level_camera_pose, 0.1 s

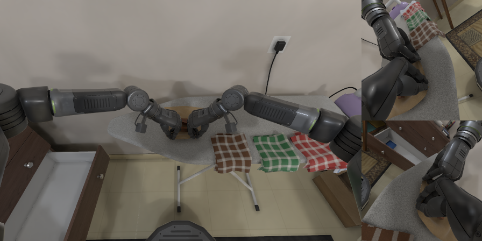R 63 525 370, 0 100 0, -100 0 8, 0, tips 17 45 124, 21 57 125, 4 49 126, -13 47 122, -28 49 110. L -36 527 370, 0 100 -1, -99 0 -10, 0, tips 15 -41 126, 22 -51 126, 4 -49 127, -13 -47 121, -28 -49 109. Base. Head 0 49. Camera 1440, 0 76 65, 100 0 0
R516631343500600500400500508000t500500500i500500500m500500500r500500500l500500500 L491632343500600499401500490000t500500500i500500500m500500500r500500500l500500500 B500500500 E500500

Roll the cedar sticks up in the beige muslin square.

R516630344t499512495i499495499m501494497 L491630343500600499400500490000t501482493i498511496m501506497
